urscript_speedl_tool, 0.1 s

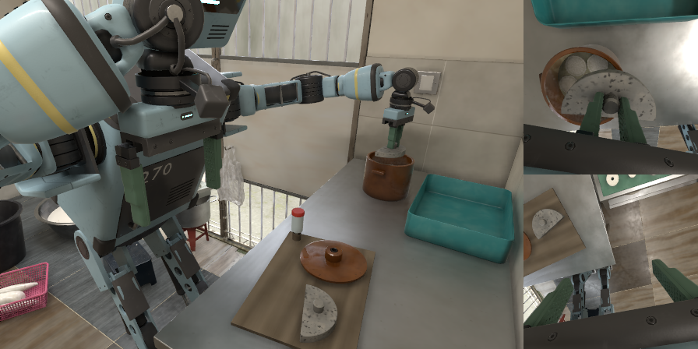R -102 193 378, 0 100 0, -58 0 -82, 110. L 441 338 1046, -1 100 1, -77 0 -64, 22. Base. Camera 540, 0 40 92, 100 -1 0

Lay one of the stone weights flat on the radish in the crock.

speedl(in_tool([0.000, 0.000, 0.000, 0.00, 0.00, 0.00]), a=5) # right
rq_move(0) # right
speedl(in_tool([-0.006, -0.011, 0.006, 0.00, 0.00, 0.00]), a=5) # left
rq_move(255) # left
set_base([0.000, 0.000, 0.00])
